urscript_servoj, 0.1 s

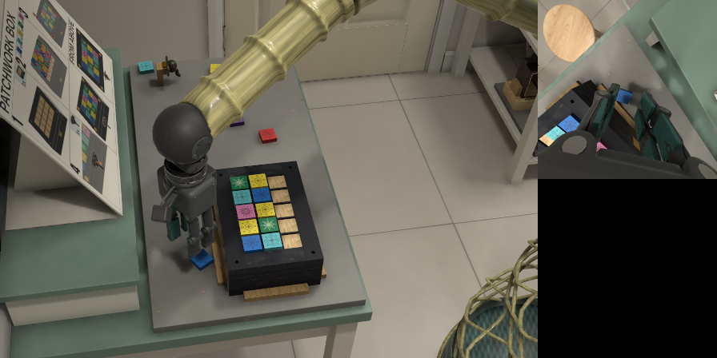R joints 119 -8 53 62 -44 -73 -1, 827 239 911, 0 -1 -100, 81 -58 0, 37. Torso joints 486. Camera 612 1012 1916, 8 -67 -74, -99 -15 3
servoj([2.0690, -0.1422, 0.9279, 1.0868, -0.7650, -1.2797, -0.0194])
rq_move(171)
set_torso([0.486])

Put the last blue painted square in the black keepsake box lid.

servoj([2.0327, -0.1535, 0.9110, 1.0883, -0.7856, -1.2336, 0.0623])
set_torso([0.487])
